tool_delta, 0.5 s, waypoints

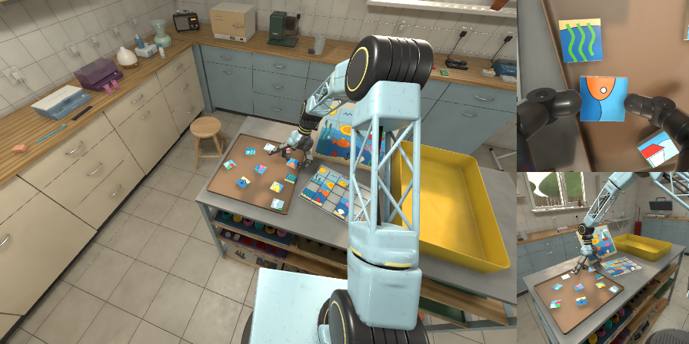R 173 788 696, -18 97 -16, -82 -5 56, 41, tips 0 -33 158, 30 120 161, 0 32 161, -30 118 163. Base. Camera 844, 0 78 63, 100 0 0

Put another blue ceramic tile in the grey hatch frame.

R523383499478495585485t500502499i500501500m500497500r500502498 B500500500
